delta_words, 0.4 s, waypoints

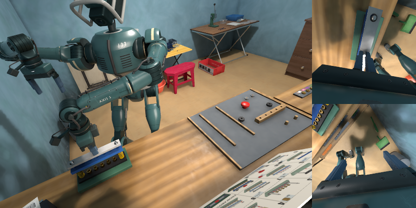R -525 313 597, 0 100 0, -100 0 7, 110. L -307 481 374, 0 100 0, -45 0 89, 9. Base. Camera 623, -8 60 80, 99 13 0

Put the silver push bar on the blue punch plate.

R right 0 L down 7 close 9 B500500500
